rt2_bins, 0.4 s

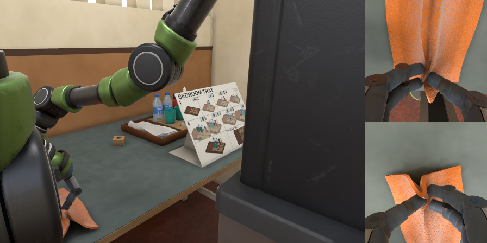R 585 52 70, 0 0 -100, -10 -99 0, 1, tips 0 -9 142, 12 10 145, -12 9 145. L 404 70 69, 0 0 -100, -10 -99 0, 3, tips 0 9 142, 12 -11 144, -12 -11 145. Base. Camera -127 234 448, 62 -72 -31, -76 -66 0

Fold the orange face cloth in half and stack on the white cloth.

0 128 128 162 128 128 128 255 128 128 128 128 128 128 128 128 128 128 128 162 128 128 128 255 128 128 128 128 128 128 128 128 128 128 128 128
